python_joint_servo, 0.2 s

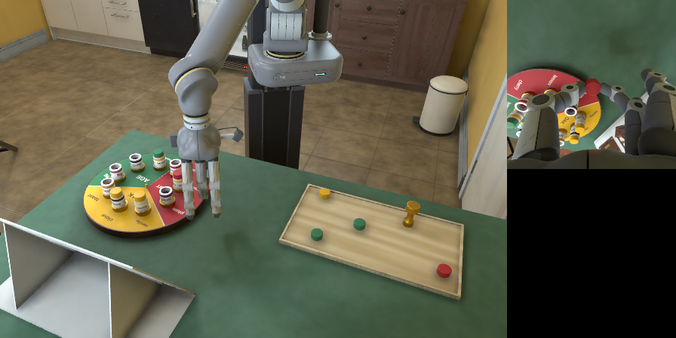R joints 15 40 -26 96 10 55 -61, 555 -324 119, 5 0 -100, 99 -10 5, 21, tips 0 -21 173, 30 94 177, 0 23 177, -30 94 176. Torso joints 820. Base. Camera 1351 -338 769, -78 14 -60, 18 98 -1
arm.servo_j([0.262, 0.704, -0.447, 1.676, 0.180, 0.952, -1.063])
arm.gripper.move(0.021)
arm.move_thumb(0.000, -0.021, 0.173)
arm.move_index(0.030, 0.094, 0.177)
arm.move_middle(0.000, 0.023, 0.177)
arm.move_ring(-0.030, 0.094, 0.176)
torso.move(0.820)
base.move(0.000, 0.000, 0.000)

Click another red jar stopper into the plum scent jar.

arm.servo_j([0.354, 0.712, -0.439, 1.658, 0.167, 0.957, -1.154])
arm.gripper.move(0.006)
arm.move_thumb(0.000, 0.009, 0.157)
arm.move_middle(0.000, -0.029, 0.143)
arm.move_ring(-0.030, 0.093, 0.176)
